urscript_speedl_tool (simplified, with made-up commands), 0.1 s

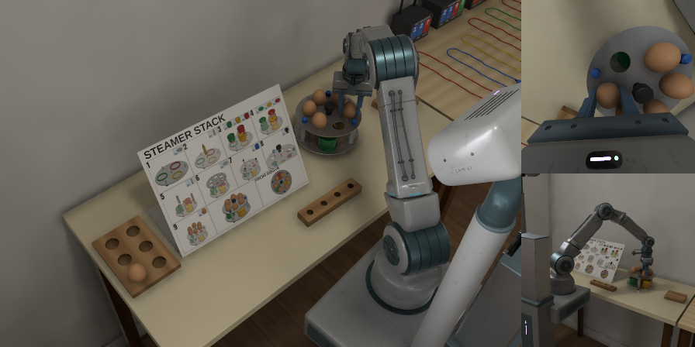R 261 1078 1210, 1 100 1, -99 0 13, 41. Base. Camera 1187, 0 75 66, 100 0 0

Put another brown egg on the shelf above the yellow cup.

speedl(in_tool([0.000, 0.000, 0.000, 0.00, 0.00, 0.00]), a=5)
rq_move(125)
set_base([0.000, 0.000, 0.00])
